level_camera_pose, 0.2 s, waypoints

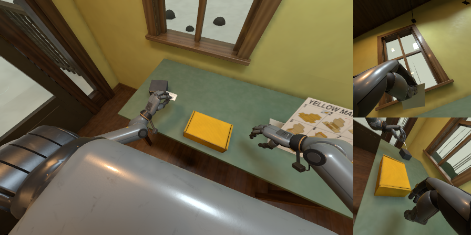R 379 532 182, -4 100 8, -51 -9 86, 30, tips 17 23 124, 26 70 124, 6 69 124, -15 71 121. L -43 499 407, 67 36 65, -10 91 -41, 0, tips 16 -39 123, 24 -50 124, 6 -55 124, -13 -55 120. Base. Head 21 60. Camera 686, 0 87 50, 100 0 0
R595633295496600508449491586030t500500500i500500500m500500500r500500500 L489625352567536565490591459000t500500500i500500500m500500500r500500500 B500500500 E500500

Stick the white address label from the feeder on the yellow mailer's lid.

R595633295496600508449491586029t500500499 L499625341571536560488591460001t502487496i499509496m500503499
